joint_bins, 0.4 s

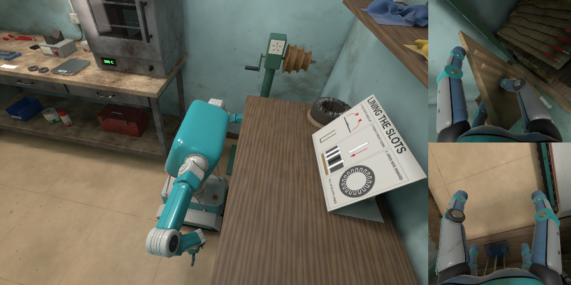R joints -26 92 -26 127 52 -45 18, 103 -470 358, -25 1 -97, 86 45 -22, 126, tips 0 -73 123, 72 0 123, 0 72 123, -72 0 123. L joints 21 40 7 115 42 -61 96, 577 373 528, 76 -21 -61, -22 -97 6, 3, tips 0 5 122, 75 0 122, 0 -12 122, -88 0 115. Torso joints 93. Base. Camera 271 -837 1605, -11 70 -71, 98 19 3

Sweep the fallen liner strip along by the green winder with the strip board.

128 128 128 128 128 128 128 255 128 128 128 128 128 128 128 128 128 128 128 128 115 130 133 140 135 129 125 0 128 128 128 128 128 128 128 128 128 128 128 128 128 128 128 128
